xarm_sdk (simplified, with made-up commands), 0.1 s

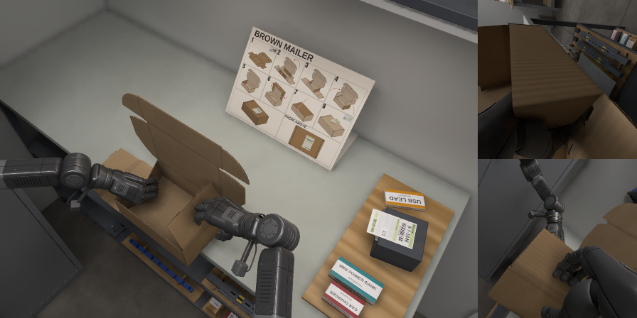R 492 -52 967, -3 39 -92, -9 91 40, 45, tips 15 17 124, 21 76 125, 5 78 125, -12 77 122, -28 79 109. L 506 199 873, 72 2 -70, -1 100 2, 0, tips 16 -40 123, 21 -53 126, 4 -50 124, -12 -46 121, -28 -49 109. Base. Camera 184 -390 1832, 48 38 -79, 64 -77 1
right.set_servo_cartesian([491.9, -52.2, 967.1, 156.7, 0.2, -174.5])
right.set_gripper_position(397)
right.move_thumb(15.2, 17.3, 124.1)
right.move_index(20.9, 76.3, 125.3)
right.move_middle(4.9, 78.0, 124.5)
right.move_ring(-12.4, 76.7, 122.1)
right.move_little(-27.9, 79.1, 109.2)
left.set_servo_cartesian([506.1, 199.4, 872.6, 178.0, 45.8, 179.0])
left.set_gripper_position(0)
left.move_thumb(16.4, -39.6, 123.2)
left.move_index(21.4, -52.6, 126.2)
left.move_middle(4.1, -49.7, 123.6)
left.move_ring(-12.1, -46.0, 120.8)
left.move_little(-28.0, -48.6, 109.3)
base.move(0.0, 0.0, 0.0)

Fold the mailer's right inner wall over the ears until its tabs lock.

right.set_servo_cartesian([492.4, -38.5, 953.5, 158.8, 0.2, -174.5])
right.set_gripper_position(404)
right.move_thumb(15.3, 17.1, 124.1)
right.move_index(20.8, 76.5, 125.3)
right.move_middle(3.8, 79.1, 125.7)
right.move_ring(-12.4, 76.5, 122.0)
right.move_little(-27.9, 79.0, 109.2)
left.set_servo_cartesian([504.2, 200.7, 858.9, 177.8, 47.1, 178.6])
left.set_gripper_position(3)
left.move_thumb(19.4, -71.4, 106.5)
left.move_index(18.6, -29.6, 115.1)
left.move_middle(4.9, -45.2, 120.3)
left.move_ring(-11.6, -43.9, 119.8)
base.move(-0.1, 0.0, 0.0)
